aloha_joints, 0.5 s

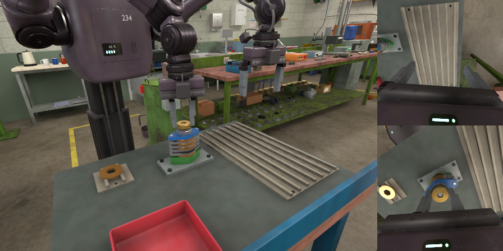R joints 130 2 -132 103 -43 31 -137, 450 -2 1008, 0 1 -100, 56 83 0, 37. L joints 126 32 -131 89 -71 31 120, 545 225 1068, 0 0 -100, 37 93 0, 110. Torso joints 767. Base. Camera 844 -336 1219, -68 61 -40, 68 73 -4
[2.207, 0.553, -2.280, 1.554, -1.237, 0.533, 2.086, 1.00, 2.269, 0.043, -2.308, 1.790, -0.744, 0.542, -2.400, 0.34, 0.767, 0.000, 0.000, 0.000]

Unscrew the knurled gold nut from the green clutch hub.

[2.205, 0.552, -2.282, 1.550, -1.236, 0.534, 2.083, 1.00, 2.299, 0.009, -2.350, 1.791, -0.688, 0.564, -2.658, 0.47, 0.768, 0.000, 0.000, 0.000]
